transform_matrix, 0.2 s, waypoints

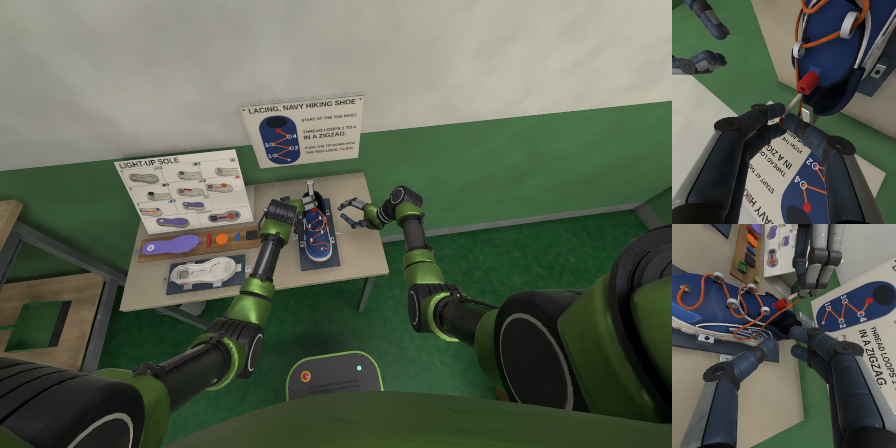R 616 -110 177, 51 77 -37, 58 1 82, 13, tips 0 -16 145, 12 14 146, -12 14 147. L 665 3 194, 58 -60 -55, 27 78 -57, 0, tips 0 7 144, 12 -7 147, -12 -2 145. Base. Head -8 60. Camera 101 -10 1003, 49 -7 -87, -14 -99 0
right matrix: -0.634 0.577 0.515 0.616 0.635 0.009 0.773 -0.110 0.441 0.817 -0.372 0.177; gripper: 0.013; thumb: 0.000 -0.016 0.145; index: 0.012 0.014 0.146; middle: -0.012 0.014 0.147
left matrix: -0.771 0.273 0.576 0.665 -0.175 0.778 -0.603 0.003 -0.613 -0.565 -0.552 0.194; gripper: 0.000; thumb: 0.000 0.007 0.144; index: 0.012 -0.007 0.147; middle: -0.012 -0.002 0.145
base: 0.000 0.000 0.000
head: -0.137 1.047

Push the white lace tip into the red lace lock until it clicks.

right matrix: -0.634 0.577 0.515 0.616 0.635 0.009 0.773 -0.110 0.441 0.817 -0.372 0.178; index: 0.012 0.015 0.147; middle: -0.012 0.014 0.146
left matrix: -0.757 0.286 0.588 0.665 -0.187 0.767 -0.614 0.003 -0.626 -0.575 -0.527 0.186; thumb: 0.000 -0.004 0.139; index: 0.012 0.003 0.143; middle: -0.012 0.005 0.142
